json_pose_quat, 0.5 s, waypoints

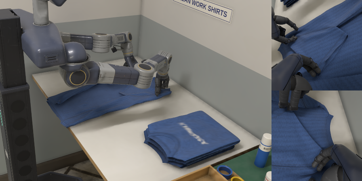R 640 -61 823, -21 -23 -95, 63 71 -31, 24, tips 15 28 124, 23 66 125, 6 66 125, -10 41 65, -21 40 58. L 573 151 839, -7 27 -96, -24 93 28, 47, tips 15 -16 124, 24 -78 126, 6 -77 126, -10 -40 66, -22 -40 60. Base. Camera -379 -1302 1692, 51 72 -47, 84 -54 7
{"right": {"position": [0.640, -0.061, 0.823], "rotation": [0.056, -0.349, -0.924, 0.148], "gripper": 0.024, "thumb": [0.015, 0.028, 0.124], "index": [0.023, 0.066, 0.125], "middle": [0.006, 0.066, 0.125], "ring": [-0.010, 0.041, 0.065], "little": [-0.021, 0.040, 0.058]}, "left": {"position": [0.573, 0.151, 0.839], "rotation": [0.019, 0.124, -0.982, -0.138], "gripper": 0.047, "thumb": [0.015, -0.016, 0.124], "index": [0.024, -0.078, 0.126], "middle": [0.006, -0.077, 0.126], "ring": [-0.010, -0.040, 0.066], "little": [-0.022, -0.040, 0.060]}, "base": [0.000, 0.000, 0.000]}

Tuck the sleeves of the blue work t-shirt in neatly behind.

{"right": {"rotation": [0.054, -0.350, -0.924, 0.143], "gripper": 0.023, "thumb": [0.016, 0.029, 0.124], "index": [0.023, 0.067, 0.125], "middle": [0.006, 0.066, 0.124], "ring": [-0.010, 0.041, 0.064], "little": [-0.021, 0.039, 0.058]}, "left": {"position": [0.564, 0.167, 0.880], "rotation": [0.010, 0.137, -0.987, -0.077], "gripper": 0.046, "index": [0.023, -0.078, 0.125], "middle": [0.006, -0.078, 0.125]}}
